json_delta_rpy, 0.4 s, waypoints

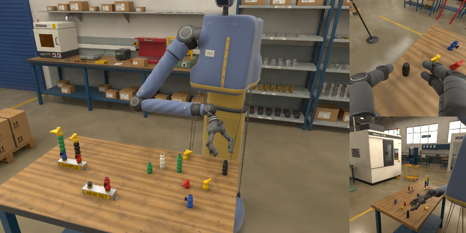R 490 174 130, 55 52 -65, 70 -72 2, 70, tips 0 -47 176, 15 45 178, -15 45 178. Camera 1694 484 867, -82 -42 -40, -46 89 1

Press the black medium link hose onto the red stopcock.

{"arm": {"position": {"x": 0.7, "y": 4.0, "z": -7.1}, "rotation": {"roll": 0.1, "pitch": 0.3, "yaw": 0.5}, "thumb": {"thumb_x": 0.0, "thumb_y": -0.2, "thumb_z": 0.0}, "index": {"index_x": 0.0, "index_y": -0.2, "index_z": 0.0}, "middle": {"middle_x": 0.0, "middle_y": 0.3, "middle_z": 0.0}}}
